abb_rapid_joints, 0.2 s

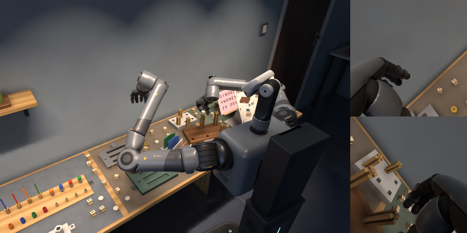R joints 73 59 -61 107 -130 89 -131, 570 -131 177, 3 -35 -93, 100 9 0, 42, tips 17 17 123, 26 76 125, 6 76 124, -13 40 67. L joints 44 64 -11 120 62 -101 44, 565 269 334, 0 0 -100, -100 0 0, 96, tips 17 13 122, 29 -106 123, 6 -107 125, -18 -107 121. Torso joints 575. Base. Camera -445 654 1012, 71 -41 -57, -48 -88 2
T_ROB_R: MoveAbsJ [73.5,58.9,-61.0,106.8,-130.1,89.0,-131.4], vmax, fine, tool0;
T_ROB_R: g_MoveTo 42.3;
T_ROB_R: Set_thumb [16.6,17.1,123.3];
T_ROB_R: Set_index [26.2,75.7,124.5];
T_ROB_R: Set_middle [5.6,76.1,124.4];
T_ROB_R: Set_ring [-13.1,40.2,66.6];
T_ROB_L: MoveAbsJ [44.2,63.6,-11.1,119.9,61.8,-100.9,43.6], vmax, fine, tool0;
T_ROB_L: g_MoveTo 96.0;
T_ROB_L: Set_thumb [16.8,12.6,122.0];
T_ROB_L: Set_index [29.1,-106.0,123.5];
T_ROB_L: Set_middle [5.6,-106.9,124.6];
T_ROB_L: Set_ring [-18.0,-107.0,121.0];
Set_torso [575.0];
Set_base [0.0,0.0,0.0];

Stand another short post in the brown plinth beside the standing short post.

T_ROB_R: MoveAbsJ [75.1,50.3,-61.4,96.6,-132.6,86.9,-134.6], vmax, fine, tool0;
T_ROB_R: Set_thumb [16.8,16.4,123.4];
T_ROB_R: Set_index [26.1,76.1,124.5];
T_ROB_R: Set_middle [5.6,76.9,124.2];
T_ROB_R: Set_ring [-13.2,40.1,66.1];
T_ROB_L: MoveAbsJ [44.3,63.6,-11.1,119.9,62.0,-101.0,43.6], vmax, fine, tool0;
Set_base [-0.2,0.0,0.0];
